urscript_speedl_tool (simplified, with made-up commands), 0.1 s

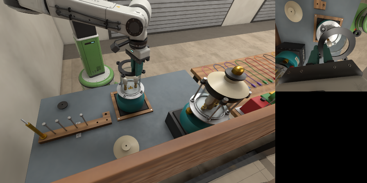R 9 357 439, 0 100 0, -60 0 80, 18. Base. Camera 637, 3 75 67, 100 -4 0

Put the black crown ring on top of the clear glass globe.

speedl(in_tool([-0.003, -0.004, 0.006, 0.00, 0.00, 0.00]), a=5)
rq_move(227)
set_base([0.000, 0.000, 0.00])
